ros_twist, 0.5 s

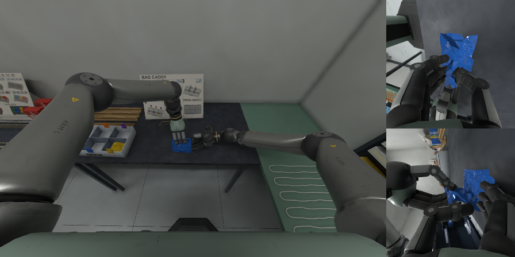R 565 27 833, 1 98 -21, 0 -21 -98, 19, tips 0 27 111, 23 64 147, 0 64 147, -23 64 147. L 567 65 829, -26 -14 -95, 96 -1 -27, 0, tips 0 11 145, 23 -12 147, 0 -7 146, -23 -10 147. Base. Head 0 49. Camera 134 0 1430, 66 0 -75, 0 -100 0

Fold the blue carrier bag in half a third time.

right_twist: {linear: {x: 0.000, y: 0.000, z: 0.000}, angular: {x: 0.00, y: 0.00, z: 0.00}}
right_gripper: {position: 0.021}
right_thumb: {thumb_x: 0.000, thumb_y: 0.000, thumb_z: 0.000}
right_index: {index_x: 0.000, index_y: 0.000, index_z: 0.000}
right_middle: {middle_x: 0.000, middle_y: 0.000, middle_z: 0.000}
right_ring: {ring_x: 0.000, ring_y: 0.000, ring_z: 0.000}
left_twist: {linear: {x: 0.033, y: -0.002, z: -0.036}, angular: {x: 0.00, y: 0.17, z: 0.00}}
left_gripper: {position: 0.000}
left_thumb: {thumb_x: 0.000, thumb_y: 0.000, thumb_z: 0.000}
left_index: {index_x: 0.000, index_y: 0.000, index_z: 0.000}
left_middle: {middle_x: 0.000, middle_y: 0.000, middle_z: 0.000}
left_ring: {ring_x: 0.000, ring_y: 0.000, ring_z: 0.000}
cmd_vel: {linear: {x: 0.000, y: 0.000}, angular: {z: 0.000}}
head: {pan: 0.00, tilt: 0.00}
